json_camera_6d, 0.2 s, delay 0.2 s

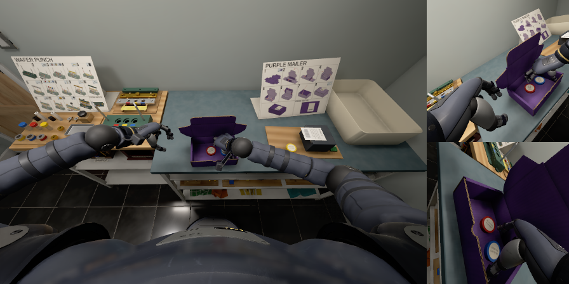R 51 42 722, 17 39 91, -69 -61 39, 96, tips 15 -12 123, 24 104 125, 6 106 125, -10 40 66, -22 39 60. L -189 3 588, 35 53 77, -29 85 -44, 40, tips 15 -19 124, 23 -75 126, 6 -74 125, -10 -41 66, -21 -39 59. Base. Head 0 57. Camera 1547, 0 -54 -84
{"right": {"position": [0.051, 0.042, 0.722], "rotation": [-0.705, 0.691, -0.160, -0.688, -0.610, 0.392], "gripper": 0.096, "thumb": [0.015, -0.012, 0.123], "index": [0.024, 0.104, 0.125], "middle": [0.006, 0.106, 0.125], "ring": [-0.010, 0.040, 0.066], "little": [-0.022, 0.039, 0.060]}, "left": {"position": [-0.189, 0.003, 0.588], "rotation": [0.889, 0.071, -0.453, -0.293, 0.848, -0.442], "gripper": 0.040, "thumb": [0.015, -0.019, 0.124], "index": [0.023, -0.075, 0.126], "middle": [0.006, -0.074, 0.125], "ring": [-0.010, -0.041, 0.066], "little": [-0.021, -0.039, 0.059]}, "base": [0.000, 0.000, 0.000], "head": [-0.001, 0.996]}

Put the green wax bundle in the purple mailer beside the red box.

{"right": {"position": [0.082, 0.032, 0.662], "rotation": [-0.727, 0.669, -0.156, -0.660, -0.617, 0.429], "gripper": 0.096, "thumb": [0.015, -0.013, 0.123], "index": [0.024, 0.106, 0.124], "middle": [0.006, 0.106, 0.125], "ring": [-0.010, 0.040, 0.065], "little": [-0.021, 0.039, 0.060]}, "left": {"position": [-0.189, 0.004, 0.588], "rotation": [0.889, 0.068, -0.452, -0.291, 0.847, -0.444], "gripper": 0.040, "thumb": [0.015, -0.019, 0.124], "index": [0.024, -0.074, 0.126], "middle": [0.006, -0.075, 0.125], "ring": [-0.010, -0.041, 0.066], "little": [-0.021, -0.040, 0.059]}, "base": [0.000, 0.000, 0.000], "head": [-0.001, 0.995]}
